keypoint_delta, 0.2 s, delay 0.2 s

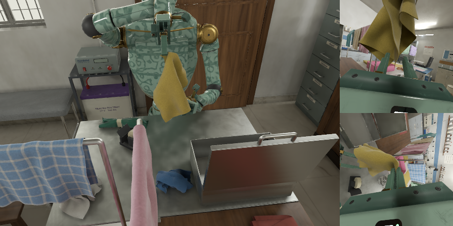R -28 308 770, 2 57 -82, 2 -82 -57, 3. L -13 528 762, -57 -40 -72, -79 0 62, 36. Base. Camera 769, -2 59 81, 100 3 0

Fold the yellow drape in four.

R500500500500503503500496498 L500499501504501497497501502 B500500500
